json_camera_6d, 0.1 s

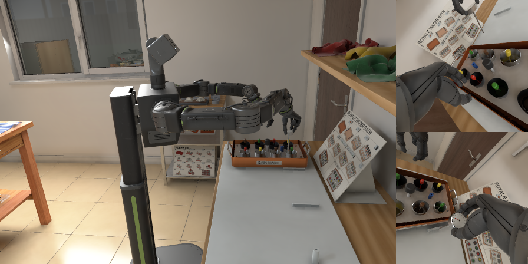R 416 -5 1355, 5 94 34, 79 -25 57, 33, tips 13 16 105, 20 62 106, 5 61 105, -9 35 47, -18 35 43. L 365 -40 1620, 6 94 34, -79 -17 60, 26, tips 13 -20 105, 20 -59 105, 6 -59 106, -8 -33 55, -18 -33 50. Base. Camera 709, -6 -94 -35
{"right": {"position": [0.416, -0.005, 1.355], "rotation": [-0.615, -0.241, 0.751, 0.787, -0.249, 0.565], "gripper": 0.033, "thumb": [0.013, 0.016, 0.105], "index": [0.020, 0.062, 0.106], "middle": [0.005, 0.061, 0.105], "ring": [-0.009, 0.035, 0.047], "little": [-0.018, 0.035, 0.043]}, "left": {"position": [0.365, -0.040, 1.620], "rotation": [-0.616, 0.307, -0.726, -0.786, -0.168, 0.595], "gripper": 0.026, "thumb": [0.013, -0.020, 0.105], "index": [0.020, -0.059, 0.105], "middle": [0.006, -0.059, 0.106], "ring": [-0.008, -0.033, 0.055], "little": [-0.018, -0.033, 0.050]}, "base": [0.000, 0.000, 0.000]}

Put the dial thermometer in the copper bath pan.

{"right": {"position": [0.427, -0.031, 1.424], "rotation": [-0.731, -0.197, 0.654, 0.680, -0.290, 0.673], "gripper": 0.018, "thumb": [0.014, 0.029, 0.103], "index": [0.019, 0.055, 0.104], "middle": [0.005, 0.055, 0.103], "ring": [-0.009, 0.035, 0.047], "little": [-0.018, 0.035, 0.043]}, "left": {"position": [0.365, -0.040, 1.620], "rotation": [-0.616, 0.307, -0.726, -0.786, -0.168, 0.595], "gripper": 0.026, "thumb": [0.013, -0.020, 0.105], "index": [0.020, -0.059, 0.105], "middle": [0.006, -0.059, 0.106], "ring": [-0.009, -0.033, 0.055], "little": [-0.018, -0.033, 0.050]}, "base": [0.000, 0.000, 0.000]}
